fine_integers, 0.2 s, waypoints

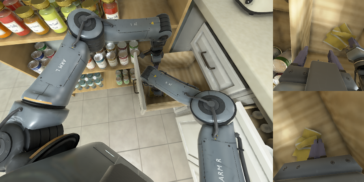R 509 -14 520, 20 -40 -90, -91 -40 -3, 2. L 625 135 641, 6 -7 -100, -79 -62 0, 70. Base. Head 31 69. Camera 208 29 1185, 31 19 -93, 52 -85 0
50850,-1379,51984,23867,-15687,5830,248,62506,13536,64123,27896,-13549,1242,6963,0,0,0,5480,12012

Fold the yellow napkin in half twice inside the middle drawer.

50222,-1693,51296,22575,-17084,5029,0,62510,13566,64056,27898,-13546,1234,6963,-1,-1,1,5475,12011
